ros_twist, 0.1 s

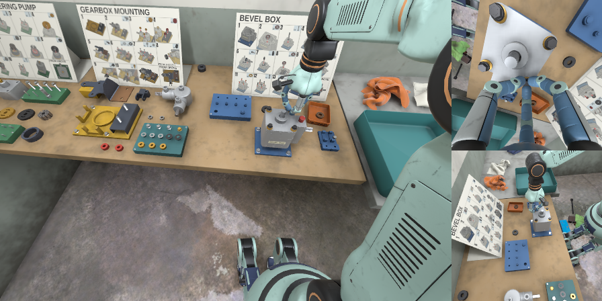R 469 -10 141, 0 0 -100, 99 -17 0, 6, tips 0 -11 147, 9 6 147, -10 6 146. Camera 48 209 560, 53 0 -85, 0 -100 0

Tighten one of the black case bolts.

twist: {linear: {x: 0.000, y: 0.004, z: -0.001}, angular: {x: 0.00, y: 0.01, z: -2.15}}
gripper: {position: 0.000}
thumb: {thumb_x: 0.000, thumb_y: 0.000, thumb_z: 0.000}
index: {index_x: 0.004, index_y: -0.010, index_z: -0.003}
middle: {middle_x: 0.000, middle_y: 0.000, middle_z: 0.000}
